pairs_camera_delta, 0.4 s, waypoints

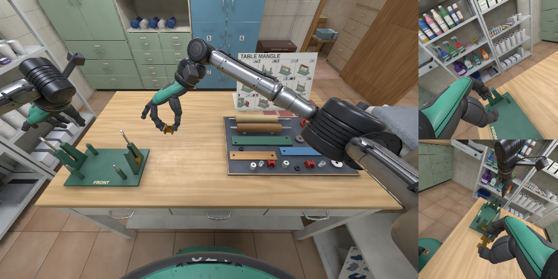R -122 -42 473, -1 81 58, -100 -2 1, 23, tips 21 30 125, 23 68 126, 3 67 124, -15 134 108, -39 124 85. L -418 -49 474, -6 46 89, 99 13 0, 33, tips 19 -24 125, 21 -72 125, 4 -73 125, -16 -134 108, -39 -123 85. Base. Head 0 46. Camera 580, 0 -66 -75

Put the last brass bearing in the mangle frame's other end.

R: position x=-1 y=+0 z=+0 rotation rx=+0.0 ry=+0.1 rz=-0.1 grip=-15 thumb thumb_x=-1 thumb_y=+13 thumb_z=-3 index index_x=+0 index_y=-7 index_z=-1 middle middle_x=+0 middle_y=-5 middle_z=-2 ring ring_x=+0 ring_y=-1 ring_z=+0 | L: position x=-1 y=+0 z=+0 rotation rx=+0.0 ry=+0.1 rz=+0.0 grip=+1 thumb thumb_x=+1 thumb_y=+0 thumb_z=+0 index index_x=+0 index_y=+0 index_z=+0 middle middle_x=+0 middle_y=+0 middle_z=+0 ring ring_x=+0 ring_y=+0 ring_z=+0 | base forward=+0 left=+93 turn_left=+0.0
